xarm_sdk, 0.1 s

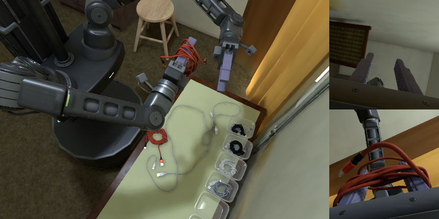R 517 120 508, -6 99 14, 18 -12 98, 60. L 660 74 477, 29 -96 0, -4 -1 100, 43. Camera 719 -361 1045, -25 41 -87, 86 52 0
right.set_servo_cartesian([516.9, 120.4, 507.7, 82.1, -10.1, -174.9])
right.set_gripper_position(465)
left.set_servo_cartesian([659.6, 74.2, 476.5, 90.0, -2.2, 16.8])
left.set_gripper_position(336)

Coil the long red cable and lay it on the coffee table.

right.set_servo_cartesian([516.7, 120.4, 507.9, 82.1, -10.0, -174.9])
right.set_gripper_position(481)
left.set_servo_cartesian([671.6, 101.0, 463.6, 89.9, -7.9, 16.8])
